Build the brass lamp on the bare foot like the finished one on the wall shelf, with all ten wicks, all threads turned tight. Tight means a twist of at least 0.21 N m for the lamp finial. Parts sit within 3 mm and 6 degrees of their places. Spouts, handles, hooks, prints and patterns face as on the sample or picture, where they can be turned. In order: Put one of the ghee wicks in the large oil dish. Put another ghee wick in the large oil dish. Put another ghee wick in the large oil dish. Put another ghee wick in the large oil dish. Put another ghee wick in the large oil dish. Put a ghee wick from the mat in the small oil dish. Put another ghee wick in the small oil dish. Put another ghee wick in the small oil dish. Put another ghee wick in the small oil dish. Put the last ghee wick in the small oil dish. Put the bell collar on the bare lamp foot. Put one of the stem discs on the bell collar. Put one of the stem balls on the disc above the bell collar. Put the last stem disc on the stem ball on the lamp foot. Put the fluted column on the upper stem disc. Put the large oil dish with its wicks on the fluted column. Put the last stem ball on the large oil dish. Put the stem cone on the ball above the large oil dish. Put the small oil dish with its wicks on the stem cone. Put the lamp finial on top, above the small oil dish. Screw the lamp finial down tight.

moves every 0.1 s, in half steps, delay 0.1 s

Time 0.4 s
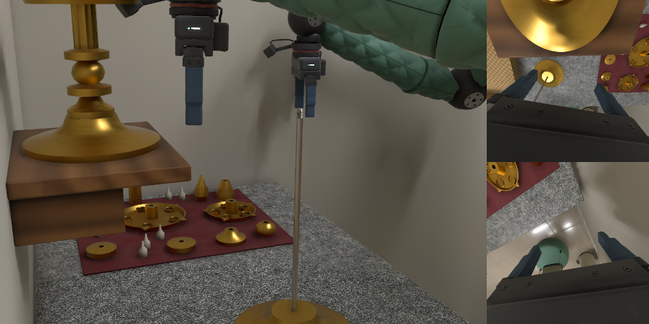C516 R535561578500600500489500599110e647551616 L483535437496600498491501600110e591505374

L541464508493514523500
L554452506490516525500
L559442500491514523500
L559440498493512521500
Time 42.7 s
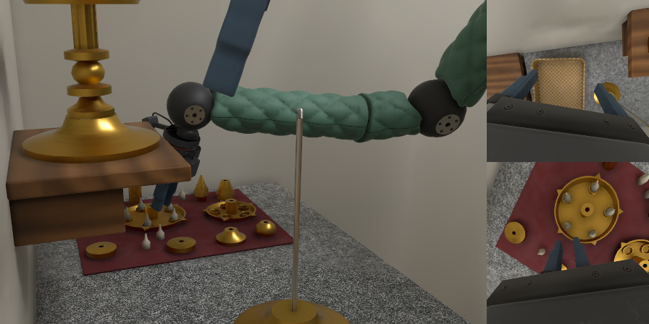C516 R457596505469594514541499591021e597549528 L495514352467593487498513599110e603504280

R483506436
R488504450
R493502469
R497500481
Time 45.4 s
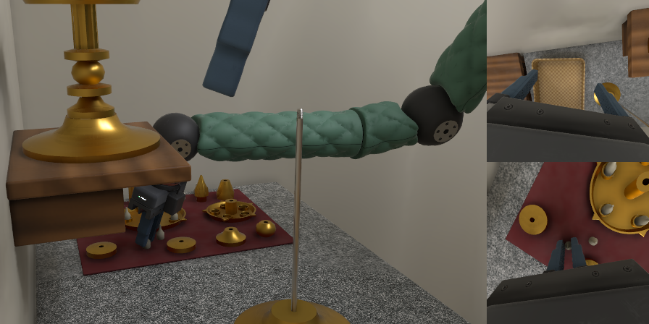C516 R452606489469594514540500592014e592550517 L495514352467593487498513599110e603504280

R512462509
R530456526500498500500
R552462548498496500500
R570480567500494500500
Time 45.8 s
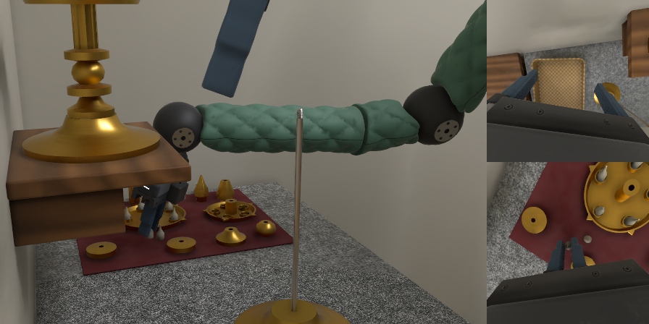C516 R455600491468594514540500592014e595550520 L495515352467593487498513599110e603504280

R576496573500494500500e560504565
R578508573500494500500e564500566
R576508575500494500500
R577510571500494500500
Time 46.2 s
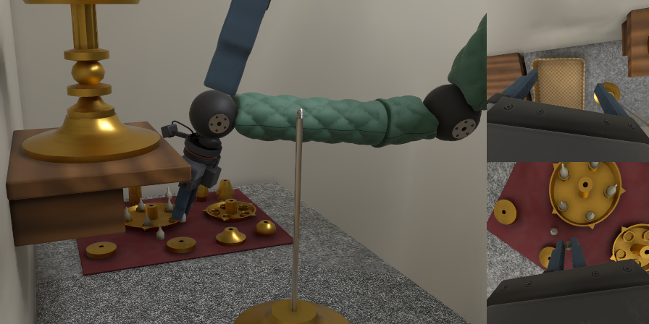C516 R469599506468594512536500593014e609552534 L495514352467593487498513599110e603503280

R572508568500496500500
R562506557500496500500
R552502548
R536500530500498500500
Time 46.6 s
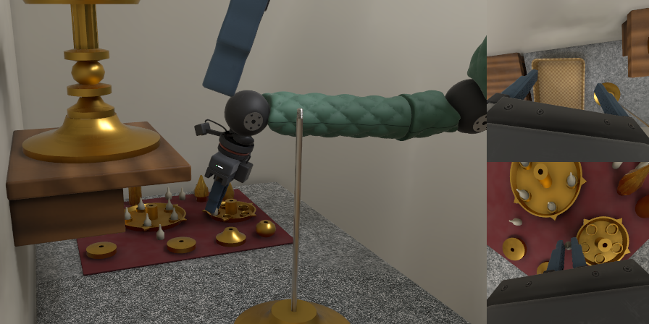C516 R484601520467594511532500595014e625551547 L495514352467593487498513599110e603503280

R524500520
hold
R506498501
R502496499
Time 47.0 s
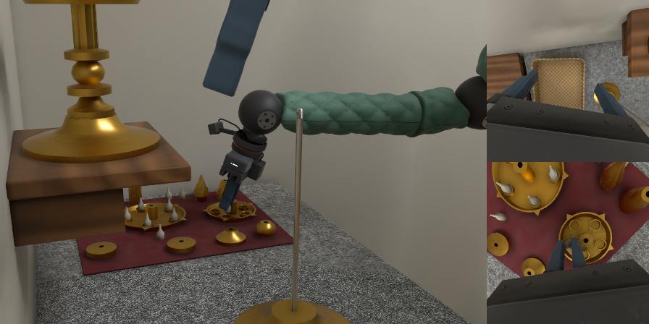C516 R489602525467594511532500595014e630550551 L495514352467593487498513599110e603503280

hold
hold
hold
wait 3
R501506496
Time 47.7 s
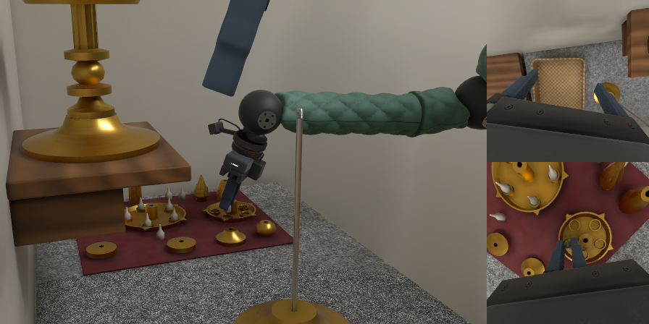C516 R489602525467594511532500595014e630550551 L495514352467593487498513599110e603503280

R501514494
R503514495
R502510499
hold
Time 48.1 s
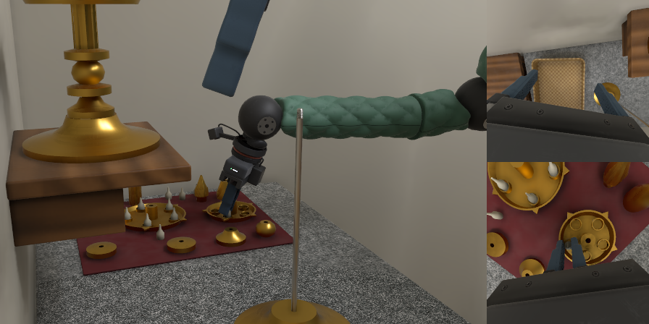C516 R489604524467594511532500595014e630550550 L495514352467593487498513599110e603503280

R502500499
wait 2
R502496499500498500507
hold
R502496499500500500500
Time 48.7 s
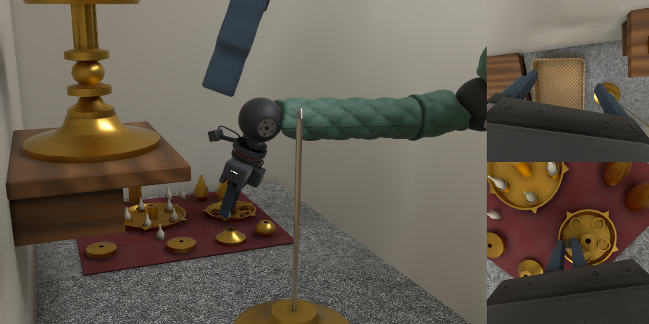C516 R489605524467594510531500595021e630550550 L495514352467593487498513599110e603503280

hold
R502484499
R500464498
R493450486
R478448464
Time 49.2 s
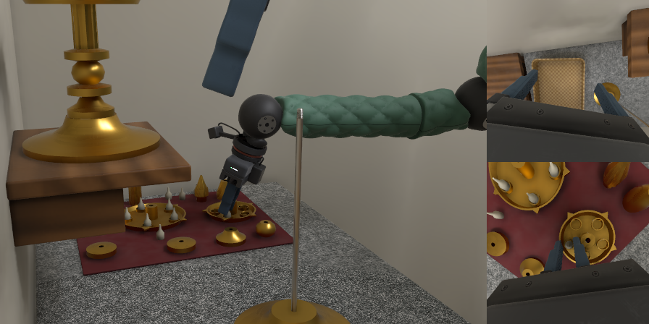C516 R489602524467594510531500595021e630550550 L495514352467593487498513599110e603503280

R455462443
R430486433
R417504436
R412508439
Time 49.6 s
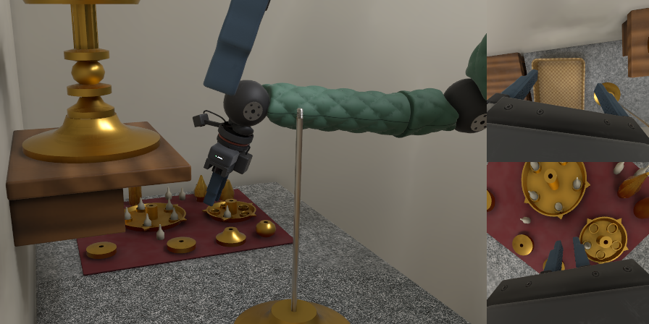C516 R480596514467594510531500595021e619551544 L495514352467593487498513599110e603503280

R419504446
R429500453
R448498468
R467498477
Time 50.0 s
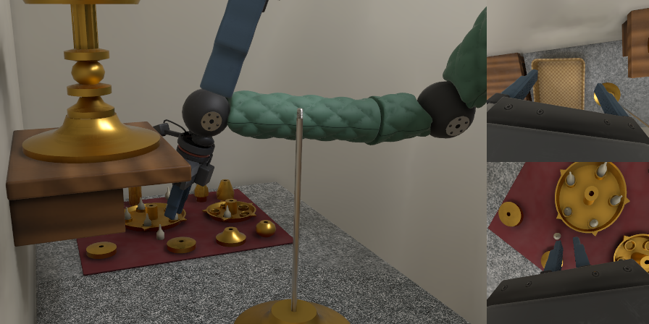C516 R462598503468594511531500595021e603550532 L495515352467593487498513599110e603503280

R483498487500498500500
hold
hold
hold
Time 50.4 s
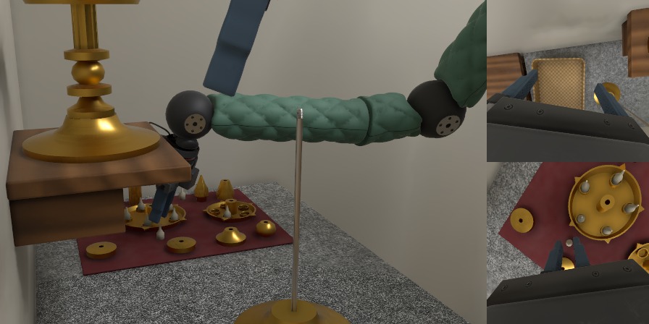C516 R457598500468594510530500595021e598549528 L495514352467593487498513599110e603503280

R502496499
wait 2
R502516500
R502532500
R502538499e488498489
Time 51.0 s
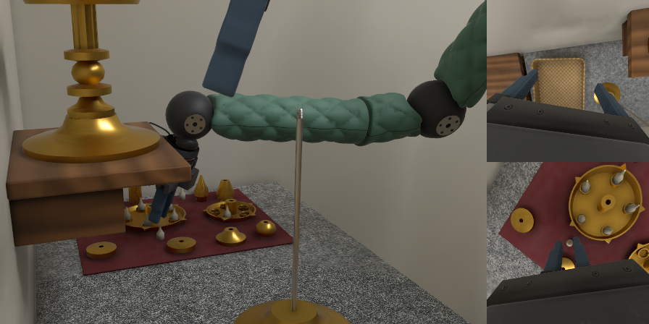C516 R457599500468594510530500595021e598549528 L495514352467593487498513599110e603503280

R502526499
R502514500
hold
hold
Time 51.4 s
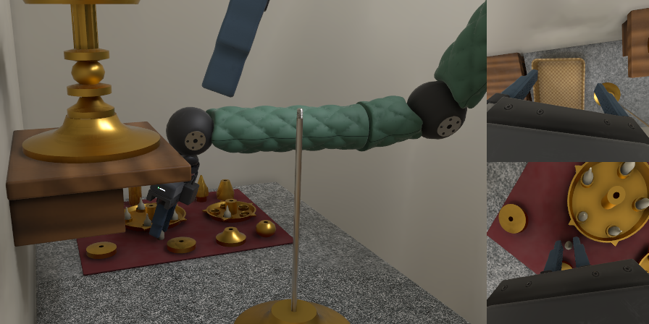C516 R457606500468594510530500595021e598549527 L495514352467593487498513599110e603503280

hold
R502496499500500500491
hold
hold
hold
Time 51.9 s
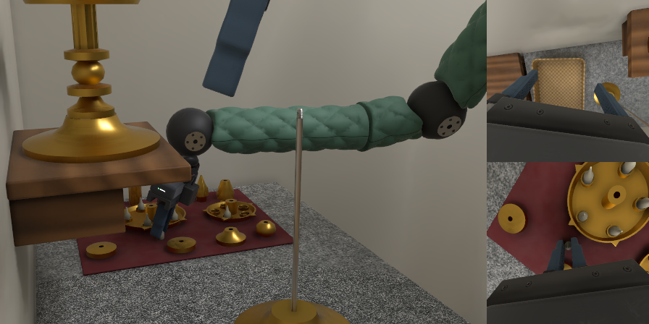C516 R457606500468594510530500595014e598549527 L495514352467593487498513599110e603503280

R505488503
R510472511
R524464529500502502500
R543468552
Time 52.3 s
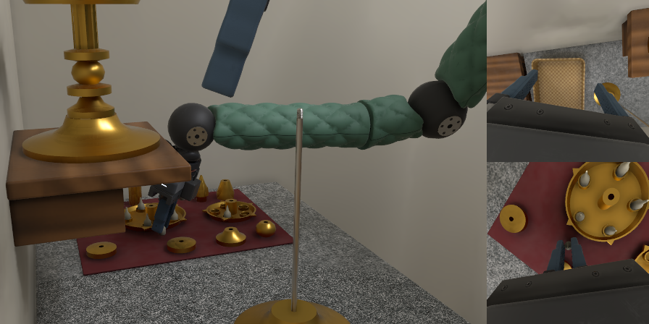C516 R458603501468594510530500595014e599549529 L495514352467593487498513599110e603503280

R557480570500502500500
R564486580500504500500
R566492583
R562494580
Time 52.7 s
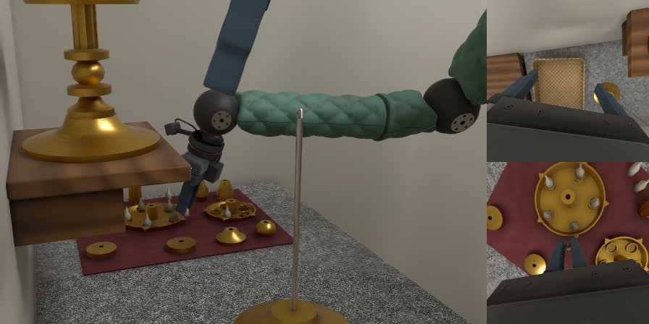C516 R470600516467594511533501594014e609550539 L495514352467593487498513599110e603503280

R556496572502502499500
R547500557
R535506540500502500500
R522510526
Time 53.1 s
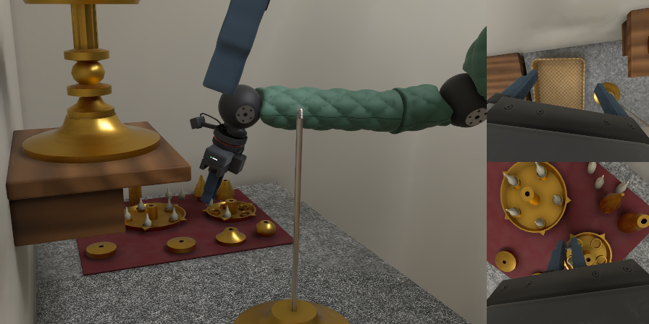C516 R480600530468594512534500594014e621548550 L495514352467593487498513599110e603503280

R512508511
R505502503
hold
hold
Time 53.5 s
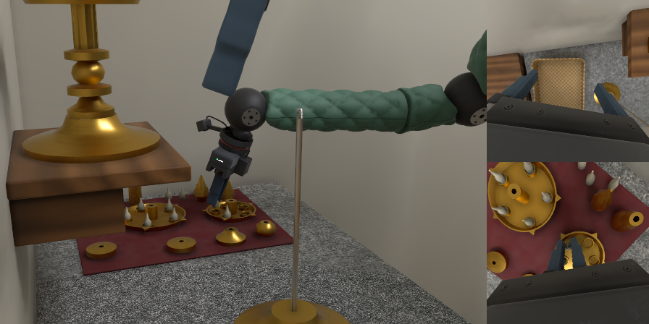C516 R482602532468594512534500594014e624548552 L495514352467593487498513599110e603503280

hold
R500504498
R500514498
R502516499
R502510499
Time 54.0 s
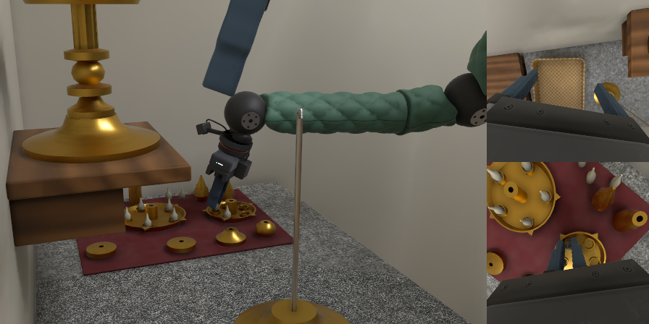C516 R482604532468594512534500594014e624548551 L495514352467593487498513599110e603503280

hold
hold
hold
R502496499500500500507
hold
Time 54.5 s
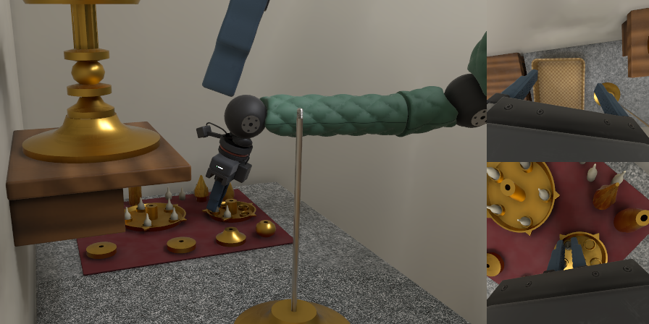C516 R482605532468594512534500594014e624549551 L495514352467593487498513599110e603503280

hold
hold
R500488500
R497472505500502500500
R481460518500506500500
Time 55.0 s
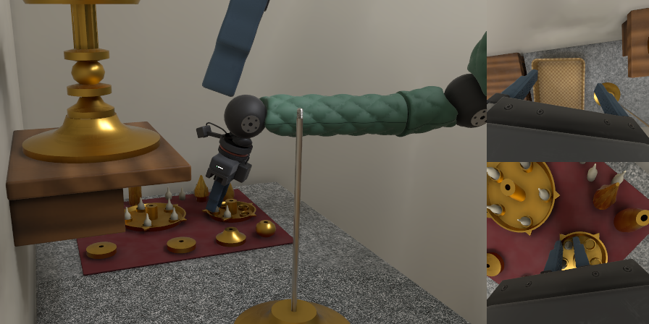C516 R482605532468594512534500594021e624549551 L495514352467593487498513599110e603503280

R460460535500510500500
R444472552500514500500
R433486561500516500500
R430494563502518500500
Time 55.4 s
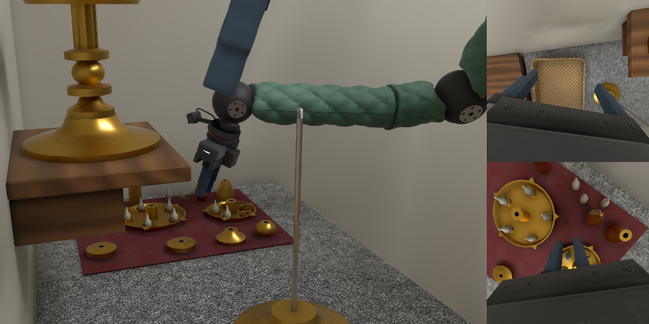C516 R475598539469594513540500592021e617546551 L495514352467593487498513599110e603503280

R433496561502518500500
R441496553500516502500
R451496545500512502500
R464496534502510500500
